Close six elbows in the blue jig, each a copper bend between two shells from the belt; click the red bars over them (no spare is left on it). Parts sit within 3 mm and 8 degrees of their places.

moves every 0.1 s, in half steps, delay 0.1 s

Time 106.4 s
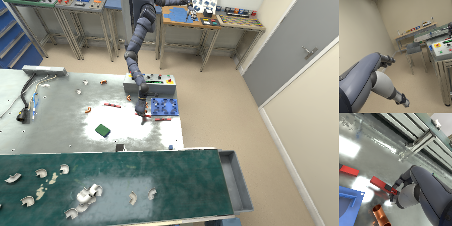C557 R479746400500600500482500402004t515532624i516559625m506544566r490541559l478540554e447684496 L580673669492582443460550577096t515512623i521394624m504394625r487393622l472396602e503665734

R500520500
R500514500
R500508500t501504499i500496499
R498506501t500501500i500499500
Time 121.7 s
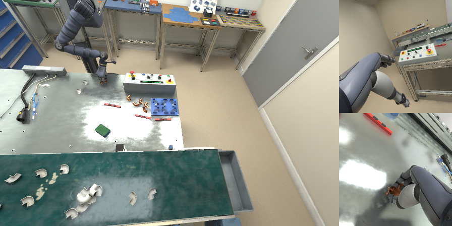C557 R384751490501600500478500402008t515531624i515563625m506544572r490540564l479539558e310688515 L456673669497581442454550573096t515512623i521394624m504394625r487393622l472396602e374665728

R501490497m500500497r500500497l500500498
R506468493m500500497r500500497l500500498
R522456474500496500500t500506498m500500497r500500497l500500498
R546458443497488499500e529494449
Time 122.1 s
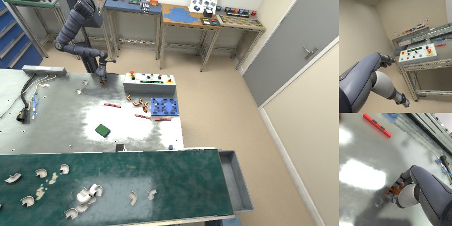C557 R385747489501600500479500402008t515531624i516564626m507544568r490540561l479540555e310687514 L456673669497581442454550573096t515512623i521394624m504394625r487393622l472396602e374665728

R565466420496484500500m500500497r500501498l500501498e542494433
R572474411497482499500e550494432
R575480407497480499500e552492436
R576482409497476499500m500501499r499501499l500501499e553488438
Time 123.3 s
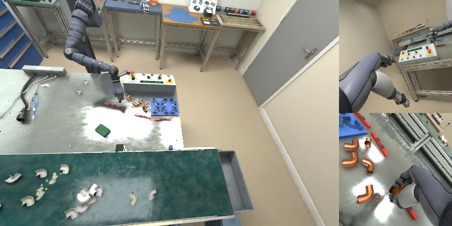C557 R436739433501600498539498408008t515532624i516564626m507545565r490542558l478541552e347676477 L456673669497582442454550573096t515512623i521394624m504394625r487393622l472396602e374664728

R586522429502462499500t501505499e596478481
R575518435502464499500
R557514449500472500500
R537508468498482501500
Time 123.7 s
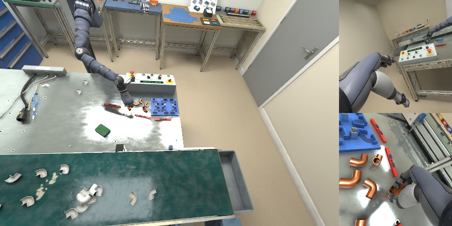C557 R454744418500600500562500422008t515531624i516563625m507545565r490542558l478541552e368671472 L456673668497582442454550573096t515512623i521394624m504394625r487393622l472396602e374664728

R520506485499490498500
R507506497499496498500
hold
hold
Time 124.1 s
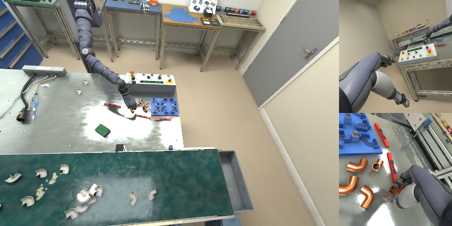C557 R458745415501600500567500426008t515531624i516563625m507545565r490542558l478541552e377672474 L456673669497582442454550573096t515512623i521394624m504394625r487393622l472396602e374664728

hold
hold
R501510502
R501520502
R500522500
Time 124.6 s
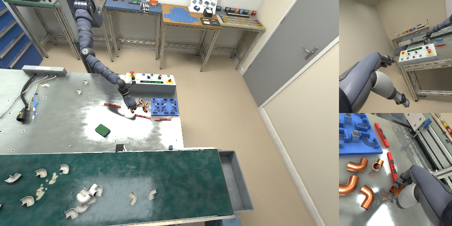C557 R458746415501600500567499426008t515531624i516563625m507545565r490542558l478541552e377673474 L456673669497582442454550573096t515512623i521394624m504394625r487393622l472396602e374664728

R499520498
R497514499
R498508501t501504499i500495498
R500506500t500501500i500498500
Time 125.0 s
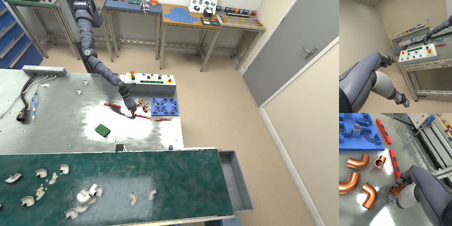C557 R458750415501600500567500426008t515531624i516563625m507545565r490542558l478541552e380675476 L456673668497582442454550573096t515512623i521394624m504394625r487393622l472396602e374664728

Rt500499500i500501500
Rt500498500i500502500
R498496501t500501500i501500500
R497474499501498502500t500499500i500501500
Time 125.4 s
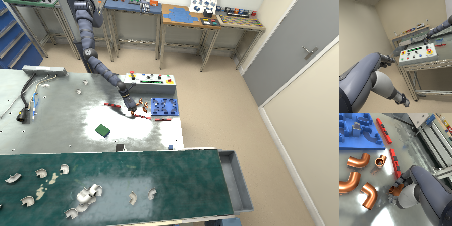C557 R458751415501600500567499426010t515530624i516565625m507545565r490542558l478541552e380675476 L456673669497582442454550573096t515512623i521394624m504394625r487393622l472396602e374664728

R493444494500494504500t500494500i500506500m500500501r500500501l500500501
R475414482497488510500t500493500m500500502r500500502
R458396476497480514500m500500506r501497504l501497503
R445398475497476519500i499502500m500500506r501497504l501498504e446436468
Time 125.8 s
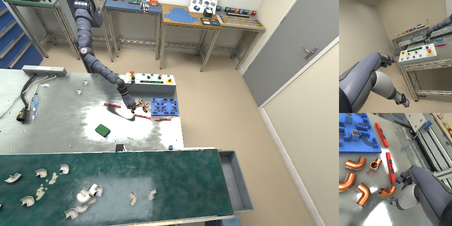C557 R455740413497600499571501429018t515525624i516570625m507545566r490542559l478541553e375668471 L456673669497581442454550573096t515512623i521394624m504394625r487393622l472396602e374664728

R434408475497476519500t500499500m500499505r500498503l500499502e446454479
R418422473497478519500m500499504r500500502l500500502e439470488
R403432472495478519500m500500502r500500502l500500502
R387446472494482517500m500500502
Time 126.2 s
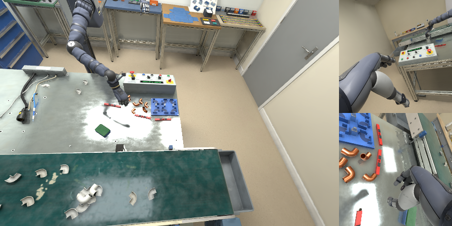C557 R441719407484599494581509443020t515523624i515572625m507544572r490539563l478539556e362657466 L456673669497581442454550573096t515512623i521394624m504394625r487393622l472396602e374665728

R377456472493486514500r500501501l501500502
R370468477492494512500r500501501e420528526
R368478484493502509500e424542537
R367492491494512502500r500501501e428552546
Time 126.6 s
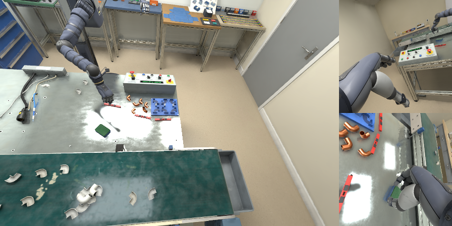C557 R415709401475596486586515450020t515523624i515572626m507544574r490539565l479539559e345661469 L456673669497581442454550573096t515512623i521394624m504394625r487393622l472396602e374664728

R365502496495520498500e424546552
R365514503496530495500e424538557
R368522510497536493500e426534562
R370528516497540488500
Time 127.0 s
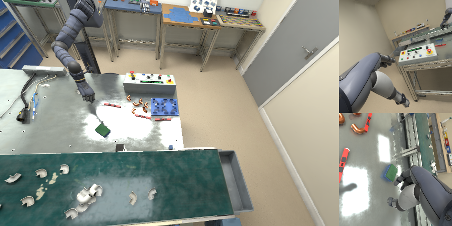C557 R385708400475596485578511438020t515523624i515572626m507544574r490540566l479539559e328670480 L456673669497581442454550573096t515512623i521394624m504394625r487393622l472396602e374664728

R374534519498546486500
R377540522500550485500
R380546524501552482500
R383552526501556482500
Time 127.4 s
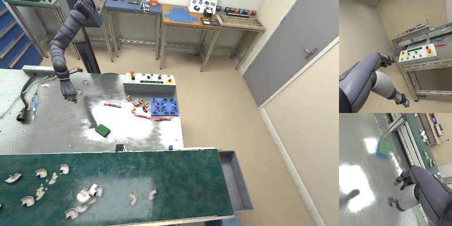C557 R357715404481598492553503415020t515523624i515572626m507544574r490540566l479539559e315679496 L456673669497581442454550573096t515512623i521394624m504394625r487393622l472396602e374664728

R385556525501556482500
R394556526501552482500
R410554523503546486500
R438542517503532490500
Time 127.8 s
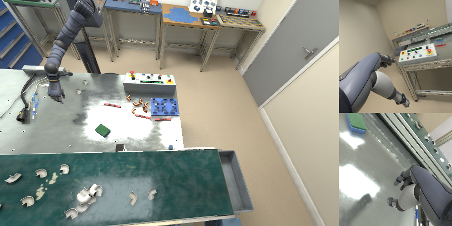C557 R333727410494600498514499401020t515523624i515572626m507544574r490540566l479539559e311687511 L456673669497582442454550573096t515512623i521394624m504394625r487393622l472396602e374664728

R461526511501520493500
R481512506501510497500
hold
hold
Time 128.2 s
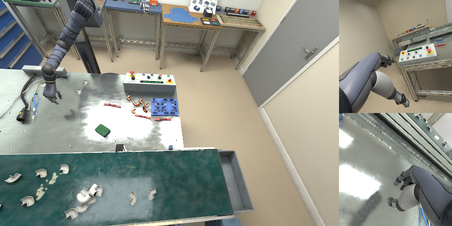C557 R323734413500600500496500400020t515523624i515572626m507544574r490540566l479539559e312690516 L456673669497582442454550573096t515512623i521394624m504394625r487393622l472396602e374664728

R502500499
hold
hold
R502500499
hold
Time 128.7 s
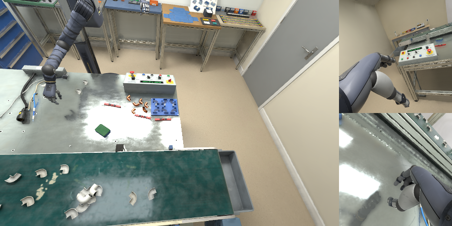C557 R323734413500600500496500400020t515523624i515572626m507544574r490540566l479539559e312690516 L456673669497582442454550573096t515512623i521394624m504394625r487393622l472396602e374664728

hold
hold
B504500500
B511500499
